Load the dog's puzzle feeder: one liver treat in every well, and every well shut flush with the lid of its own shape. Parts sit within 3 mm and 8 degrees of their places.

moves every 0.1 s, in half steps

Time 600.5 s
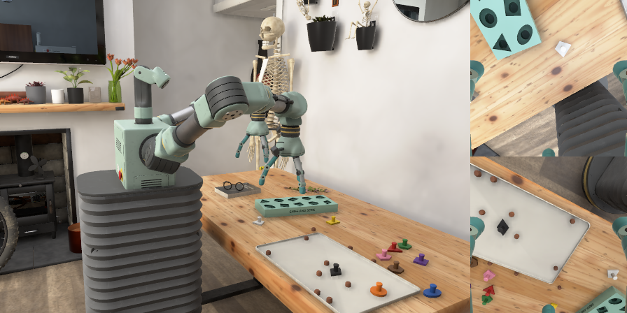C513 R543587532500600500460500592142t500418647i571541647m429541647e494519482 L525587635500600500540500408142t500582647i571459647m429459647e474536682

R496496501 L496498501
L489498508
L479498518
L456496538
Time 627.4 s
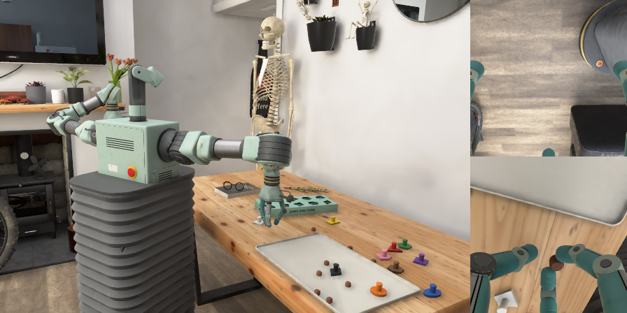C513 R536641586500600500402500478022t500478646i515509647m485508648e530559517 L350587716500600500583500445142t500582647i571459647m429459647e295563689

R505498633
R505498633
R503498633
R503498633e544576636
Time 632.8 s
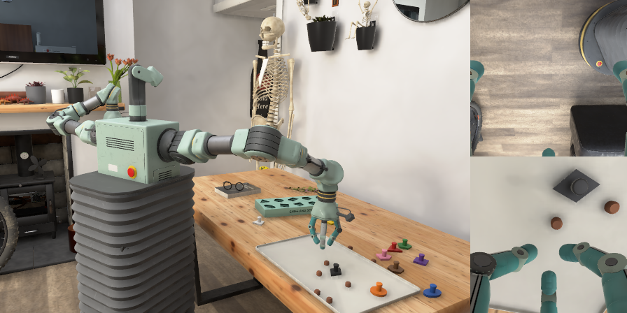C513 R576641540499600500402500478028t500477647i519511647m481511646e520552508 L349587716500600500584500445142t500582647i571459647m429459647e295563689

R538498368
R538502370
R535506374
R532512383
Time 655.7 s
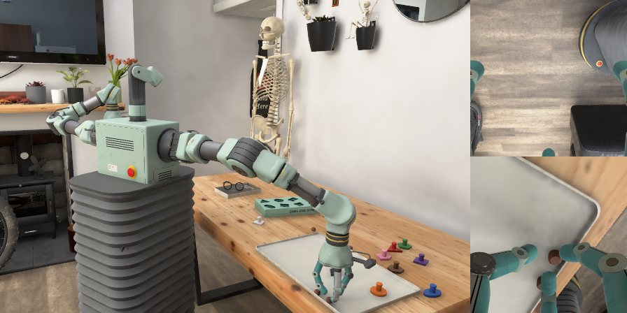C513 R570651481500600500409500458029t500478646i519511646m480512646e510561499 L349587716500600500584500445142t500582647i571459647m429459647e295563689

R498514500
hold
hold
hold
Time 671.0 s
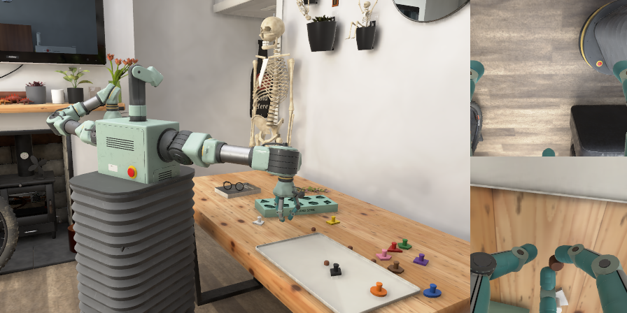C513 R551641597500600500400500494022t500477647i515508647m485508648e538569529 L350587716500600500584500445142t500582647i571459647m429459647e295563689

R482498629500516500500e545594618
R482498629500516500500
R482498631500514498500
R480498629500514498500
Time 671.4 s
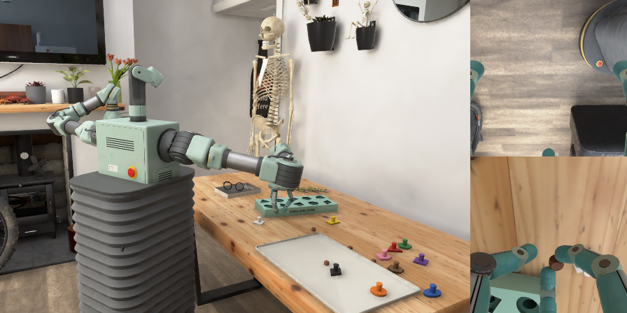C513 R548641620500600500400500504022t500477647i515508647m485508648e545584550 L350587716500600500583500445142t500582647i571459647m429459647e295563689

R480500629500514500500
R483502623502512500500
R485506612502510500500
R488512581
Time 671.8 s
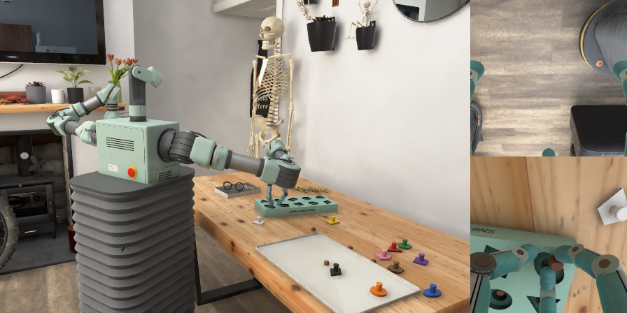C513 R545642645500600500401500512022t500477647i515508647m485508648e547591573 L349587716500600500584500445142t500582647i571459647m429459647e295563689

R492518548
R497514517
hold
R500500498
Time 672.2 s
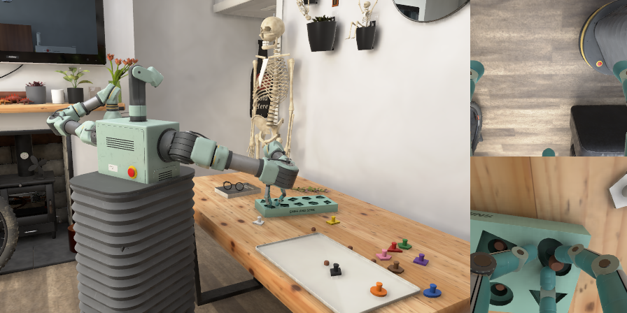C513 R544644649500600500401500513022t500477647i515508647m485508648e546593579 L349587716500600500584500445142t500582647i571459647m429459647e295563689

R500498498
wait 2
Ri499500500m501500500
Rt500499500i501500500m499500500
Rt500497500i502501500m498501500
Rt500496500i503502500m497502500
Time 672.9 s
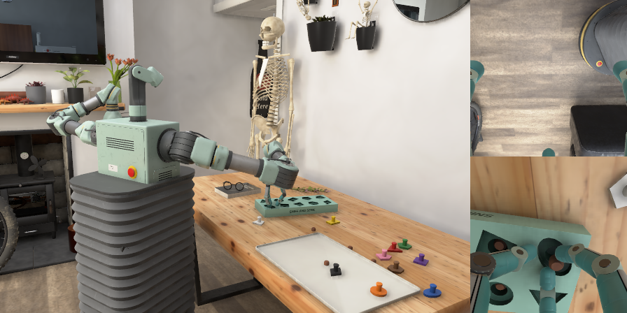C513 R544644649500600500401500512023t500477647i516508647m484508648e546593579 L349587716500600500584500445142t500582647i571459647m429459647e295563689

Rt500495500i504503500m496503500
Rt500495500i508505500m491506499
Rt500498500m493505499
hold
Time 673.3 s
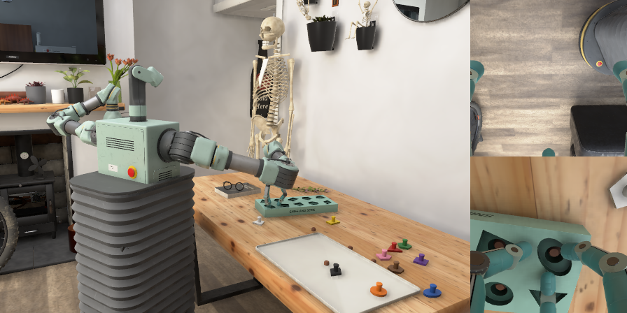C513 R544644649500600500401500512036t500471647i521512647m478512647e546593579 L349587716500600500584500445142t500582647i571459647m429459647e295563689

Rt500501500m499501500
hold
hold
R499488496498498500500t500503499i495498498m504498499
R494478491498492500500t500511496i485492494m514492494
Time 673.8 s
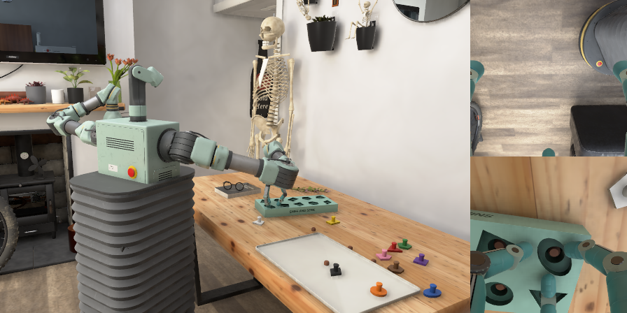C513 R544644649500600500401500512039t500472647i524513647m476513647e546593579 L349587716500600500584500445142t500582647i571459647m429459647e295563689

R483474472500480500500t500503499i495498498m504498498
R471478452500470500500t500510496i488493494m513493494
R465486437500462500500t500497502i506503503m495503503
R462490432500460500500t500502500i497498500m503498500
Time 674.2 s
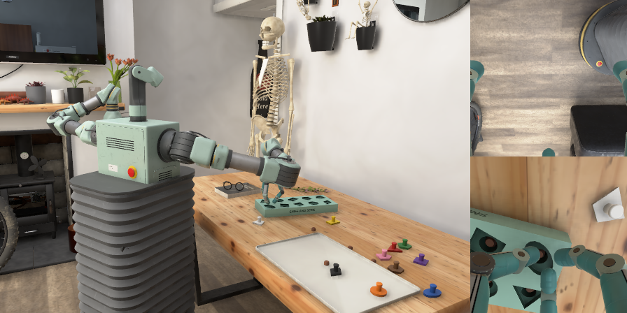C513 R541640644500600500400500500017t500481644i513508642m486508643e547589573 L349587716500600500584500445142t500582647i571459647m429459647e295563689

R460496432500460500500t500495503i508504504m492504504
R460498434500460500500i505503502m495503502
R460502434500460500500
R462504435498462502500
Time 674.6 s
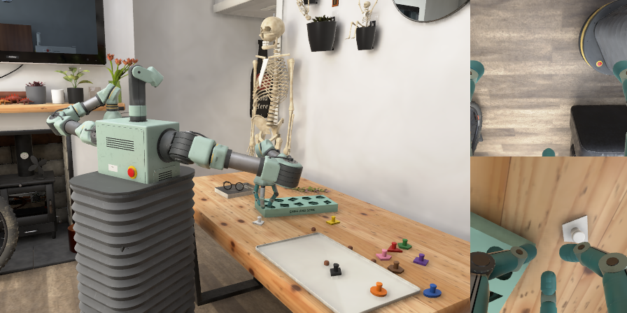C513 R533640631501600500404501472030t500476647i520511646m480511646e547587562 L349587716500600500584500445142t500582647i571459647m429459647e295563689

R469506449500470502500
R477508463500480502500
R488506480500490500500
hold
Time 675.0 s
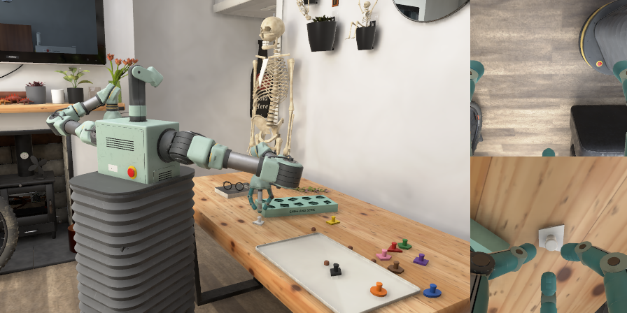C513 R529642624500600500409500458032t500476647i521512646m479512646e546586556 L349587716500600500584500445142t500582647i571459647m429459647e295563689

hold
hold
R500508498
R499520496
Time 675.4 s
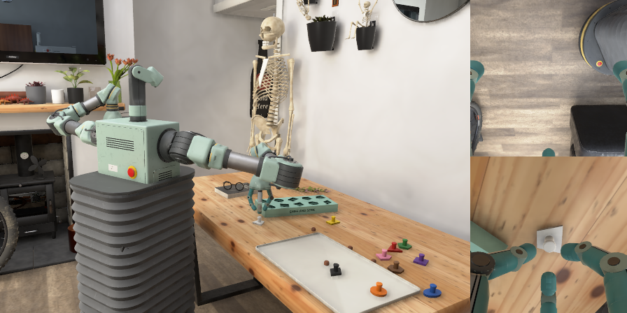C513 R529642624500600500409500458032t500476647i521512646m479512646e546586555 L349587716500600500584500445142t500582647i571459647m429459647e295563689

R499538496
R501550496
R500546498
R500534498
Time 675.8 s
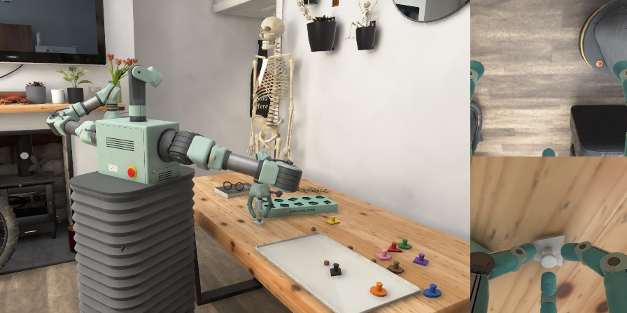C513 R529650623500600500409500458032t500476647i521512646m479512646e545589555 L349587716500600500584500445142t500582647i571459647m429459647e295563689

R500516498
hold
R500500498
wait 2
R500498498500502500500t500505500i496498500m504498500
